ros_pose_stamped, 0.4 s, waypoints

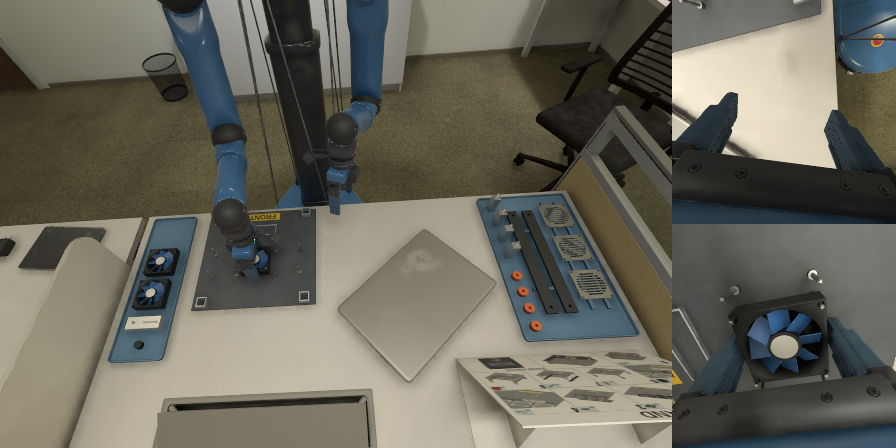R 513 -130 783, 0 0 -100, 100 0 0, 88. L 372 126 863, 15 -5 -99, -91 38 -16, 94. Base. Camera 963 132 1598, -56 -3 -83, 4 100 -6
right_pose: {position: {x: 0.5129, y: -0.1304, z: 0.7826}, orientation: {x: -0.707, y: -0.707, z: 0.001, w: 0.002}}
right_gripper: {position: 0.0875}
left_pose: {position: {x: 0.3723, y: 0.1256, z: 0.8630}, orientation: {x: -0.552, y: 0.830, z: -0.064, w: 0.051}}
left_gripper: {position: 0.0940}
base: {forward: 0.0000, left: 0.0000, turn_left: 0.000}

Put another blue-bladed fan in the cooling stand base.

right_pose: {position: {x: 0.5128, y: -0.1307, z: 0.7955}, orientation: {x: -0.707, y: -0.707, z: 0.000, w: 0.003}}
right_gripper: {position: 0.0939}
left_pose: {position: {x: 0.3724, y: 0.1256, z: 0.8630}, orientation: {x: -0.552, y: 0.830, z: -0.064, w: 0.051}}
base: {forward: 0.0001, left: 0.0000, turn_left: 0.000}
